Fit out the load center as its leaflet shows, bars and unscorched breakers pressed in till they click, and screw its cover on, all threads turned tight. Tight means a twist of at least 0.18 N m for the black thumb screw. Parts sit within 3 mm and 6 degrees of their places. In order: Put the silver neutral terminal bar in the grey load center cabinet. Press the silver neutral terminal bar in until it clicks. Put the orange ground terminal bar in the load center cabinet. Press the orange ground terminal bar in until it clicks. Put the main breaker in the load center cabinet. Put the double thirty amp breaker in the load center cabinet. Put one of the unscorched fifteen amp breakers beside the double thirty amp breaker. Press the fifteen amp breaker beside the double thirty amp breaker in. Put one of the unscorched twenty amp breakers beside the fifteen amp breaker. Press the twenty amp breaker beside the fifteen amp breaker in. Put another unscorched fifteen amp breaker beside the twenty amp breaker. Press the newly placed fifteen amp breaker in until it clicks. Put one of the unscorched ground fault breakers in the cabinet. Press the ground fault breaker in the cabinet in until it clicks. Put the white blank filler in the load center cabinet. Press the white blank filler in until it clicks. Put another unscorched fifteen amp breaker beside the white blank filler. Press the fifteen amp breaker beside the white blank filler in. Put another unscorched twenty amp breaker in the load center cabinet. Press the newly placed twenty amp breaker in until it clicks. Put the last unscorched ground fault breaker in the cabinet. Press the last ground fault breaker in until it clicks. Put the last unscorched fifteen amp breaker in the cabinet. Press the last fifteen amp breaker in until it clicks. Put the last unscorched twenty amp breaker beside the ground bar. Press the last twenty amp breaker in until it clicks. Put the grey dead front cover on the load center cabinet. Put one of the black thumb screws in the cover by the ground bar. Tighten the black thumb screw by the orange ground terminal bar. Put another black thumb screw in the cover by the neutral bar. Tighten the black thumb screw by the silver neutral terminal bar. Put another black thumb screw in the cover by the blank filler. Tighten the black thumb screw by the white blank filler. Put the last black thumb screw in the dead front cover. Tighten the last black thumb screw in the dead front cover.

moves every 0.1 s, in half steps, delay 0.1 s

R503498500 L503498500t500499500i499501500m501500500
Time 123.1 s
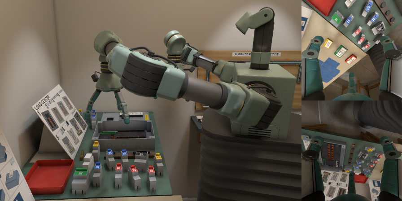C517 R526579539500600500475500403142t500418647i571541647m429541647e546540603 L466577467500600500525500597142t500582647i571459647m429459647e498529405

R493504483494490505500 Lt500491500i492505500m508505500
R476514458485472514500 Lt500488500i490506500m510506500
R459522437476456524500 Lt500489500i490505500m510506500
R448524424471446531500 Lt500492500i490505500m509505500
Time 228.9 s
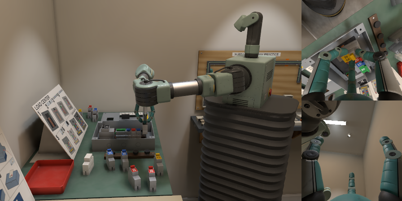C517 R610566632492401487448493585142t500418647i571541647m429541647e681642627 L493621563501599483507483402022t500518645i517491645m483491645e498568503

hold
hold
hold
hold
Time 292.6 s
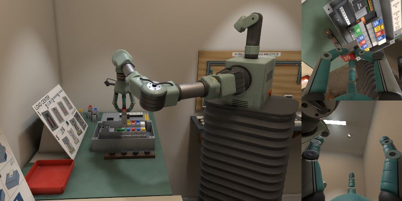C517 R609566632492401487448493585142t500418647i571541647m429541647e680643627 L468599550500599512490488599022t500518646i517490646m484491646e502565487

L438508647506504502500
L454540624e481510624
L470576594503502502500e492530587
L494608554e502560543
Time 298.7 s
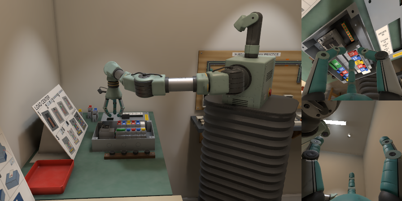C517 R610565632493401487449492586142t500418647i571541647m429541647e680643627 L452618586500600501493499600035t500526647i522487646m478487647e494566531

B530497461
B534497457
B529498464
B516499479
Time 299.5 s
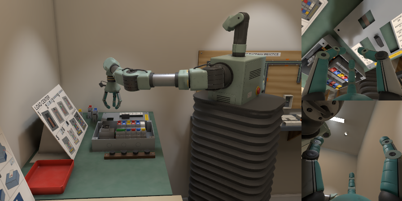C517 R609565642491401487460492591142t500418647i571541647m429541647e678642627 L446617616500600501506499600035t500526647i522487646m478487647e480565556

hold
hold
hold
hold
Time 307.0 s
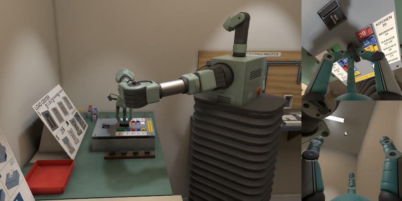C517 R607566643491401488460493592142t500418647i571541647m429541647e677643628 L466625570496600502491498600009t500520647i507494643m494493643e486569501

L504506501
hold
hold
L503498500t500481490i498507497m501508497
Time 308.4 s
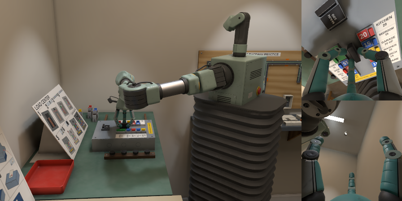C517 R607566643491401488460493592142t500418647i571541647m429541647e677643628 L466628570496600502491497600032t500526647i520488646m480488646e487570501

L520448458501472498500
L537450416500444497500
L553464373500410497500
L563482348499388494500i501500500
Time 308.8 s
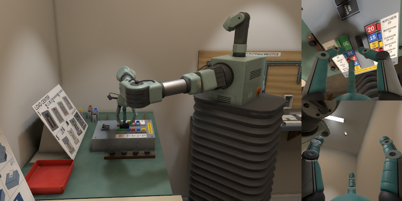C517 R607566643491401488460493592142t500418647i571541647m429541647e677643628 L471620559497600501465497594037t500527646i522487646m477487646e491566490

L565500338499374494500
L563520344499372494500
L553554376501390496500
L539584413502416497500
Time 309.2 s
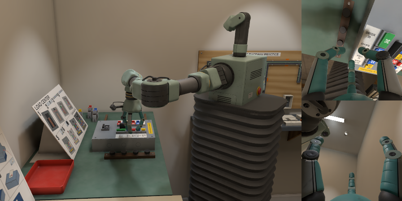C517 R608565643491401488460492591142t500418647i571541647m429541647e677643628 L481623533499600500412499548037t500527646i523487646m477487646e509556469

L523590453501450498500
L511576478
L505546493500492500500
hold
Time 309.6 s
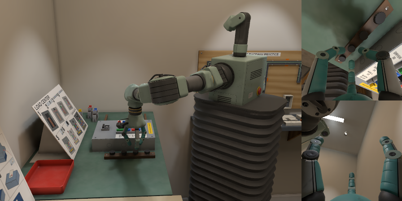C517 R607566643490401488460493592142t500418647i571541647m429541647e677643628 L483637527500600500404500528037t500527646i523487646m477487646e512555466

hold
R506498499
hold
hold
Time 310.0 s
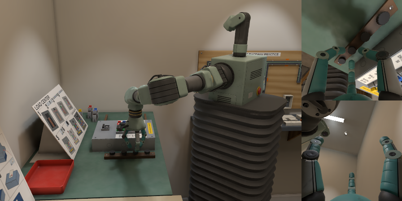C517 R608565643491401488460492592142t500418647i571541647m429541647e677643628 L484637527500600501404500527037t500527646i523487646m477487646e512555466

L502512501
L503526502498500499500
L503534502t500496499i495503498m505503498
L503530502t500497500i497501500m502502500
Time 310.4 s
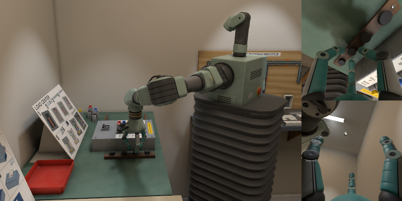C517 R608565643491401488460493592142t500418647i571541647m429541647e677643628 L484641527500600500404500527035t500526646i522487646m478487646e510556467

L503520500t500489500i491505500m508505500
L503508500t500497499i496502499m504502499
L503500500t500499500i499501500m501501500
Lt500498499i498501499m502501499
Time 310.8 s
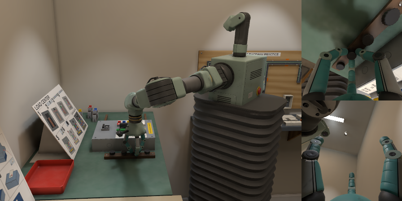C517 R608565643491401488460493592142t500418647i571541647m429541647e677643628 L484644527500600500404501527024t500521646i517490646m483490646e510557468

Lt500491497i490506496m510506496
Lt500485494i483510491m517510491
Lt500485493i481511489m519511489
L503494500
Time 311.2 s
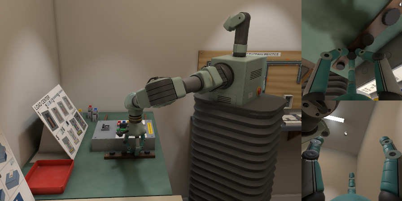C517 R608565643491401488460493592142t500418647i571541647m429541647e677643628 L484644527500600500404501527019t500518646i516491645m485491645e510557468

L503478500m518510490
L502454501500498500500
L497418508500486500500
L490390517500468500500
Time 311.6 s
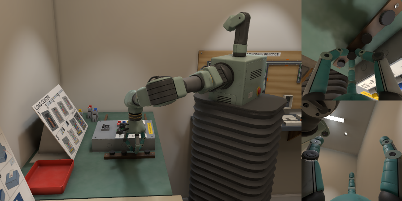C517 R607565643491401488460493592142t500418647i571541647m429541647e677643628 L484640527500600500404501527019t500518646i516491645m485491645e510556467

L469386544500432500500
L449400569500398500500
L429434594500372500500
L418462609500360500500
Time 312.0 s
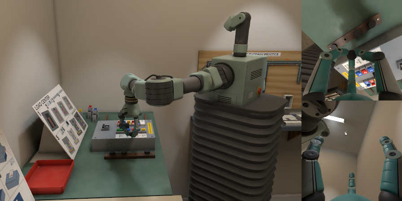C517 R608565643491401488460493592142t500418647i571541647m429541647e677643628 L476621537500600500403500475019t500518646i516491645m485491645e504559473

L414484615500356500500e409556619
L414492618500354500500e418548623
L414496618499354502500
L414496618499354502500
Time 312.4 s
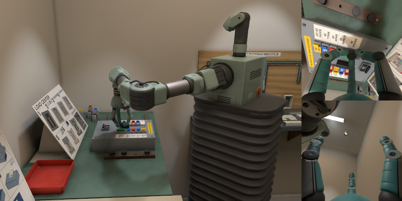C517 R607566643491401488460493592142t500418647i571541647m429541647e677643628 L460620556501600500455501411019t500518646i516491645m485491645e490568493

L414496618499356502500
L413498617499356502500e455518644
L413498617499356502500e463506650
L413498617499360502500e473504660
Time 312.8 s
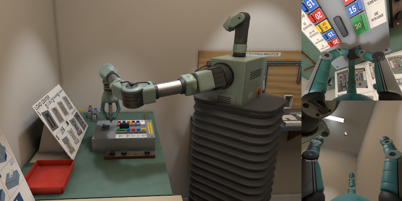C517 R607565643491401488460493592142t500418647i571541647m429541647e677643628 L445620576501600500537499407019t500518646i516492645m485491645e481572518

L416502612500386503500e482502664
L423510605500416503500e494490662
L444524576500450503500e501490623
L470536542e504502574
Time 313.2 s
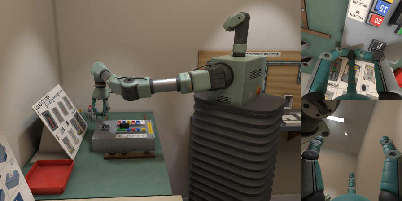C517 R608565643491401488460493592142t500418647i571541647m429541647e677642628 L432622594502600500581499441019t500518646i516492645m485491645e479571544

L488532514i481509490m517511490e505514531
hold
hold
hold
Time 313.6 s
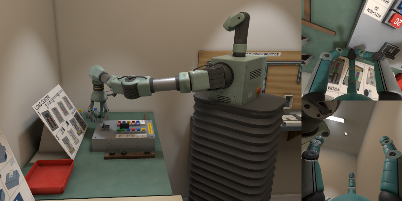C517 R608565643491401488460492592142t500418647i571541647m429541647e677642628 L430626596501600500583499444019t500518646i515491645m484491645e480572547

L503498500
hold
L503498500
L503502500
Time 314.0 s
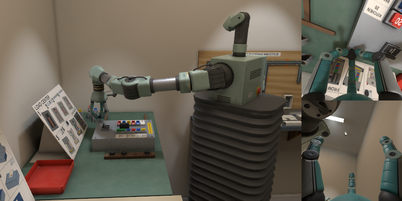C517 R608566643491401488460493592142t500418647i571541647m429541647e677642628 L430626596500600500583500444019t500518646i515491645m484491645e480573547

L503506500
L502510501
L502512501
L503514500
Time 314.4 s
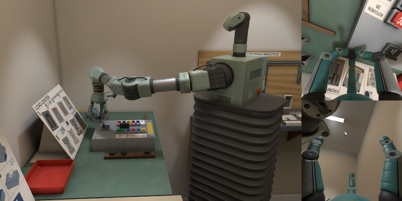C517 R608565643491401488460493592142t500418647i571541647m429541647e677642628 L429628596500600500583500444019t500518646i515491645m484491645e480574548

L506512499500518500500
L504506498499564502500
L503500500499610502500
L503496500500640500500
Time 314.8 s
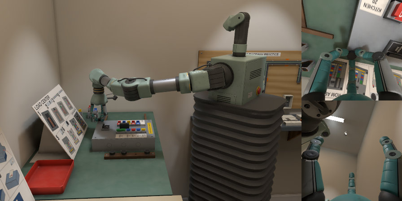C517 R608566643491401488460493592142t500418647i571541647m429541647e677642628 L430630596500600500570500429019t500518646i515491645m484492645e480574547

L503496500500650500500
L503496500500652500500i483511490m519509490
L503498500499652502500
L503498500497654500500
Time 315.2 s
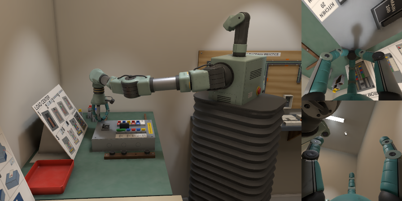C517 R608565643491401488460493592142t500418647i571541647m429541647e677642628 L430630596500600500480500402019t500518646i515491645m484492645e480571546

L503498500498654499500
L503496500498654499500
L503496500500654500500
L503498500500654500500
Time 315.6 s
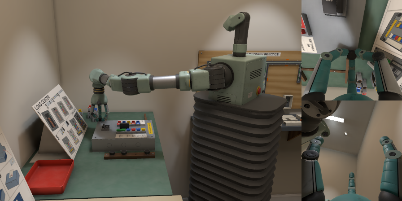C517 R608566643491401488460493592142t500418647i571541647m429541647e677642628 L430630596500600499417499445019t500518646i515491645m484492645e479568547

L503498500500654500500
L503498500500652500500
L503498500500652500500
L503496500500654500500
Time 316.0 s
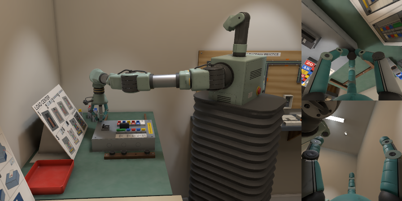C517 R608565643491401488460493592142t500418647i571541647m429541647e677642628 L430630596499600500409499541019t500518646i515491645m484492645e479565546

L503498500499654502500
L503498500499654502500
L503498500500654500500
L503498500500654500500
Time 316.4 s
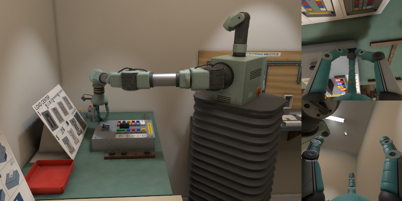C517 R608565643491401488460493592142t500418647i571541647m429541647e677642628 L429630596499600500475500597019t500518646i515491645m484492645e479563546

L503498500500654500500
L503498500500654500500
L503498500500654500500
L503498500499654502500
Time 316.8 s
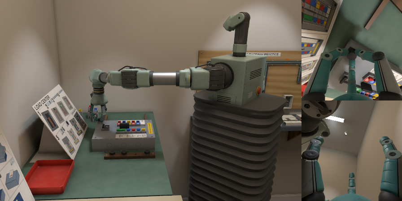C517 R608566643491401488460493592142t500418647i571541647m429541647e677642628 L429630596500600501551500586019t500518646i515491645m484492645e479562546

L503498500499634502500
L503498500500588500500
L503498500500544500500i483512490m519508490
L503498500500514500500
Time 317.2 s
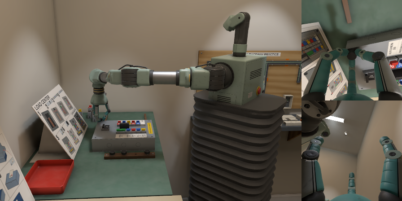C517 R608566643491401488460493592142t500418647i571541647m429541647e677642628 L429630596500600501594500533019t500518646i515491645m484492645e479560546

hold
hold
L503498500500506500500t500491496i489507494m512506494
L503498500500502500500t500498499i498501499m502501499
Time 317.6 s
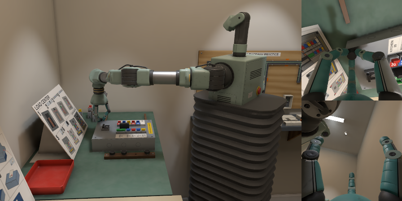C517 R608566643491401488460493592142t500418647i571541647m429541647e677642628 L430630596500600500596500530020t500518646i515491646m484491645e479560547

L503498500500460500500t500501500i501499500m499499500
L503500500500408500500t500502500i502499500m498499500
L503500500500370500500t500503500i502499500m498499500
L503498500500354500500i502499500
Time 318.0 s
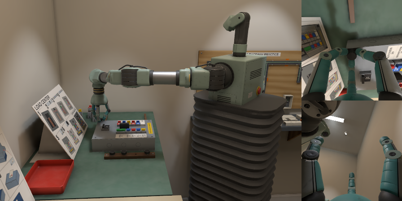C517 R608566643491401488460493592142t500418647i571541647m429541647e677642628 L430631596500600500583500556025t500520646i518490646m482489646e479560547

L503496500500348500500m499500500
L504496498500346500500t500501500i501499500
L504496498500346500500i501499500m499499500e501518506
Re496502502 L504498498500346500500t500501500i501499500m498499500
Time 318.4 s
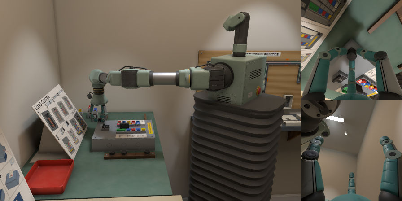C517 R608565643491401488460492592142t500418647i571541647m429541647e677642628 L430631596500600500498500600028t500522646i519489646m481489646e479562547

L503496500500346500500t500502501i502499501
L503498500500346500500m499499501
L503496500500346500500m499499501
L504496501500346500500
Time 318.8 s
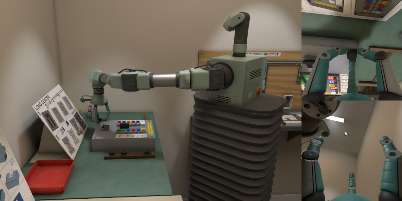C517 R608566643491401488460493592142t500418647i571541647m429541647e677642628 L429631596500600500421500561032t500524647i521488647m479488647e479565546

L506498499500348500500
L503496500500348500500
L503496500500346500500
L503496500500346500500
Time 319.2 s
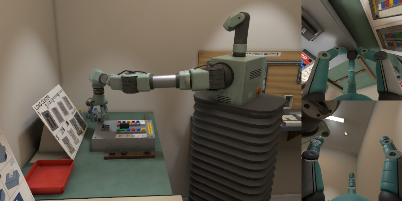C517 R608565643491401488460492592142t500418647i571541647m429541647e677642628 L429631596500600500403500476032t500524647i521488647m479488647e479567546

L504498501500346500500
L503498500500346500500
L503496500500346500500
L503496500500348500500
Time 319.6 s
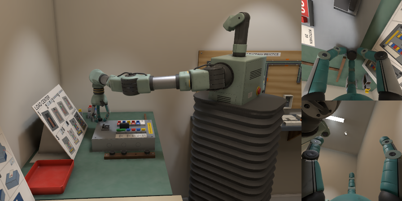C517 R608566643491401488460493592142t500418647i571541647m429541647e677642628 L429631596500600500448500414032t500524647i521488647m479488647e479569546

L503496500500348500500
L503496500500348500500
L504498498500346500500
L504498498500354500500t500495500i496502500m504502500
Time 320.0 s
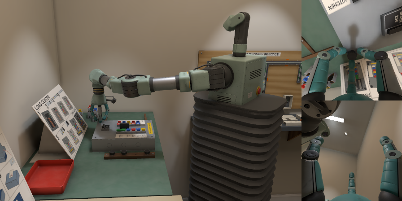C517 R608566643491401488460493592142t500418647i571541647m429541647e677642628 L430631596500600500545500410032t500524647i521488647m479488647e480571547

L503496500500390500500i495503500m505503500
L503496500500442500500t500494500i495503500m505503500
L503496500500520500500t500495500i495503500m505503500
L503498500502586501500t500496498i494503497m505503497
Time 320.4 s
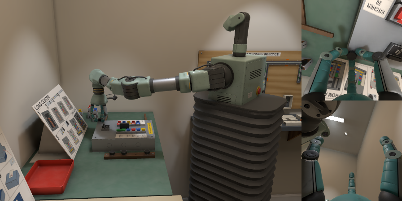C517 R608565643491401488460493592142t500418647i571541647m429541647e677642628 L430631596500600500580500440023t500519647i517491647m483490647e480573547

L503498500502630501500t500490494i487507492m513508492
L503498500500648500500t500485492i482511488m519510488
L503496500499652502500i482511489m519510489
L503494500499654502500t500485493m519510489
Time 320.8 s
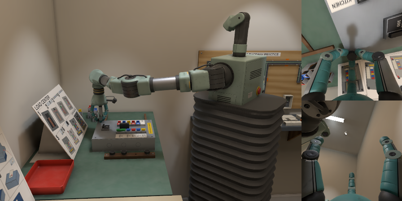C517 R608566643491401488460493592142t500418647i571541647m429541647e677642628 L430631596500600500520500402019t500518646i515491646m484492646e480571546

L503494500502654501500
L503494500500654500500i483511489
L503494500500654500500
L503494500499654502500
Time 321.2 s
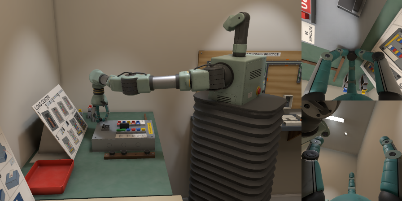C517 R608565643491401488460493592142t500418647i571541647m429541647e677642628 L430631596500600500428500431019t500518646i515491646m484491646e479567546

L503494500502654501500
L503494500502654501500
L503494500500652500500e500496510
L504494501499652502500
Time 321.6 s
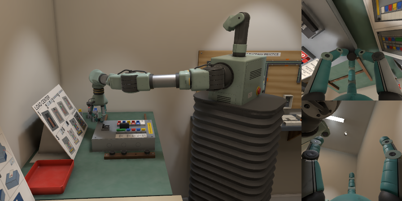C517 R608565643491401488460493592142t500418647i571541647m429541647e677642628 L429631596500600500401500513019t500518646i515491646m484491646e479565546

L504494501499654502500
L504494501502654501500
L504494501500654500500i483512489m520509489
L504494501500654500500
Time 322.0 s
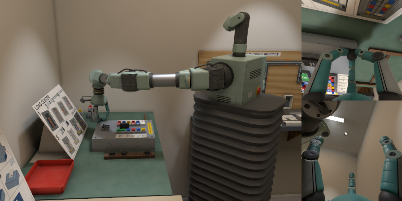C517 R607565643491401488460493592142t500418647i571541647m429541647e677642628 L429631596500600500448500586019t500518646i515491646m484491646e479564546

L504494501499654502500
L503494500500654500500
L503494500500654500500
L503494500500654500500
